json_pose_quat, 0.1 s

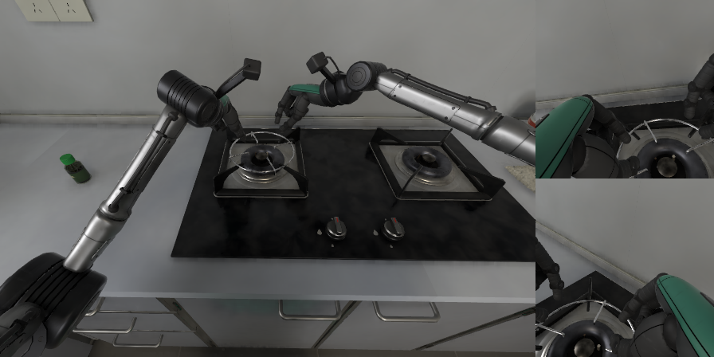R 669 -33 123, -7 52 -85, 93 34 13, 7, tips 15 31 124, 16 63 125, 6 44 74, -10 40 66, -21 39 60. L 630 66 127, 25 -36 -90, -93 -34 -13, 8, tips 15 -30 124, 16 -63 126, 6 -43 74, -10 -40 66, -21 -39 59. Base. Head 0 35. Camera 170 0 432, 70 0 -71, 0 -100 0
{"right": {"position": [0.669, -0.033, 0.123], "rotation": [0.180, -0.539, -0.798, -0.202], "gripper": 0.007, "thumb": [0.015, 0.031, 0.124], "index": [0.016, 0.063, 0.125], "middle": [0.006, 0.044, 0.074], "ring": [-0.010, 0.040, 0.066], "little": [-0.021, 0.039, 0.060]}, "left": {"position": [0.630, 0.066, 0.127], "rotation": [0.075, 0.789, -0.570, 0.215], "gripper": 0.008, "thumb": [0.015, -0.030, 0.124], "index": [0.016, -0.063, 0.126], "middle": [0.006, -0.043, 0.074], "ring": [-0.010, -0.040, 0.066], "little": [-0.021, -0.039, 0.059]}, "base": [0.000, 0.000, 0.000], "head": [0.000, 0.604]}

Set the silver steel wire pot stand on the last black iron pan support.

{"right": {"position": [0.668, -0.034, 0.124], "rotation": [0.179, -0.538, -0.799, -0.201], "gripper": 0.012, "thumb": [0.015, 0.026, 0.124], "index": [0.015, 0.067, 0.125], "little": [-0.021, 0.040, 0.060]}, "left": {"position": [0.628, 0.067, 0.127], "gripper": 0.010, "thumb": [0.015, -0.028, 0.124], "index": [0.015, -0.065, 0.126]}, "head": [-0.001, 0.603]}
